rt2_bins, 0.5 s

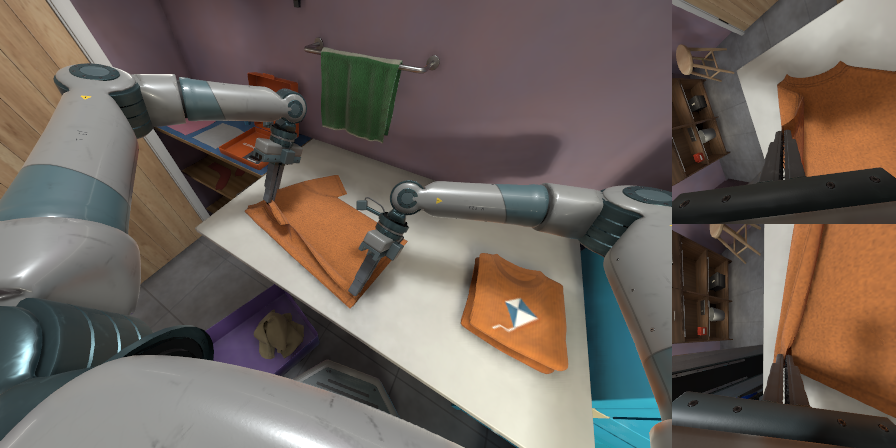R 368 50 31, -56 25 -79, 72 -32 -61, 4. L 538 369 99, -45 20 -87, 80 -35 -49, 3. Base. Head 18 50. Camera 129 25 570, 61 20 -77, 31 -95 0

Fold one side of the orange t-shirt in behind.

0 128 128 128 128 128 128 249 145 121 109 134 141 128 250 128 128 128 128 128
